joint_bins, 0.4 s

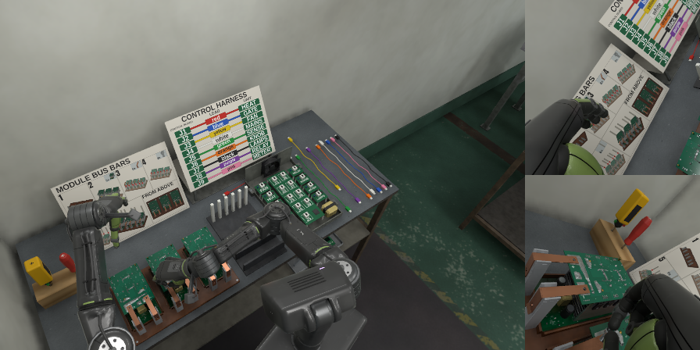R joints 73 19 -78 108 37 -74 58, 487 62 130, 15 9 -98, 85 49 17, 0, tips 18 37 106, 19 54 108, 7 44 68, -10 41 60, -22 40 54. L joints 116 19 -93 51 113 -73 -11, 618 76 381, -1 0 -100, -70 71 0, 96, tips 15 22 118, 21 -115 119, 4 -115 120, -13 -116 116, -28 -113 96. Torso joints 403. Base. Camera -29 294 1339, 37 -51 -78, -77 -64 5

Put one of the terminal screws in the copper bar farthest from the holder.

133 70 123 66 121 133 128 0 127 129 128 128 127 128 128 128 127 128 129 126 128 129 127 128 128 128 128 128 128 128 255 128 128 128 128 128 128 128 128 128 128 128 128 128 128 128 128 128 128 128
